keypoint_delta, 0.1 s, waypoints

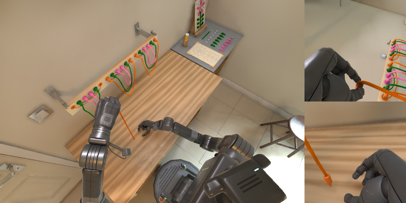R -103 1033 309, -54 71 -46, -65 0 76, 18, tips 15 24 124, 15 71 126, 6 43 74, -10 40 66, -21 39 60. L -174 522 284, -26 54 80, -49 64 -59, 2, tips 15 -33 124, 17 -56 126, 7 -45 63, -10 -42 56, -22 -42 51. Base. Camera 1100, -2 88 48, 100 2 0

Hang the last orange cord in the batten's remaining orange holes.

R500499501503500496497500503t499499500i500500500m500500499r500500500l500500500 L500500500502497502498503497t501484495i502515494m500501501r501500500l501501501 B500500500
